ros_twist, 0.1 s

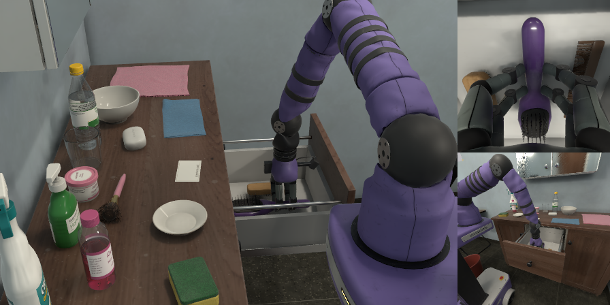R 172 -459 38, 0 0 -100, 0 100 0, 21, tips 18 -18 146, 18 19 147, -18 17 146, -18 -16 146. Camera 406 658 888, -7 -85 -52, -100 9 -1

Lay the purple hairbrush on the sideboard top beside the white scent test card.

twist: {linear: {x: -0.017, y: 0.003, z: 0.196}, angular: {x: 0.00, y: 0.00, z: 0.00}}
gripper: {position: 0.007}
thumb: {thumb_x: 0.000, thumb_y: 0.000, thumb_z: 0.000}
index: {index_x: 0.000, index_y: 0.000, index_z: 0.000}
middle: {middle_x: 0.000, middle_y: 0.000, middle_z: 0.000}
ring: {ring_x: 0.000, ring_y: 0.000, ring_z: 0.000}
